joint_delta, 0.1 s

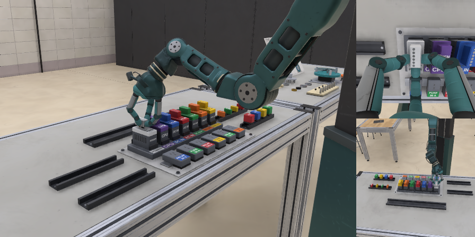R joints -35 24 90 34 -80 120, 462 338 905, 17 12 -98, 9 -99 -10, 13, tips 0 -17 150, 15 8 150, -9 5 149. Torso joints 717. Base. Camera -532 512 1245, 91 -26 -31, -27 -96 2

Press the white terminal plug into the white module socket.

R500521455500497502501t501526484i469478473m525486479 B500500500
